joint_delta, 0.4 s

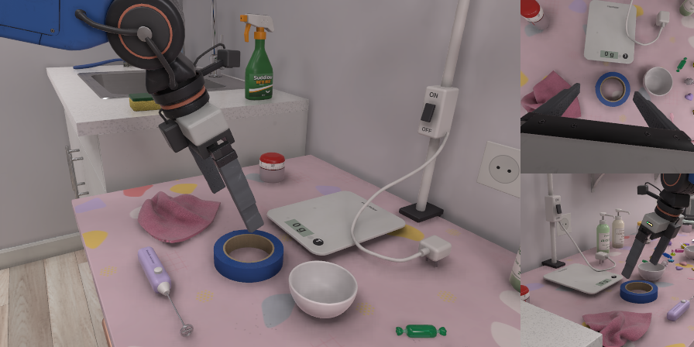R joints 64 -11 113 8 56 161, 528 -528 103, 27 -29 -92, -74 -67 0, 128. Camera 28 -692 365, 90 22 -38, 25 -97 2

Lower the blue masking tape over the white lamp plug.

R503503505500493498500
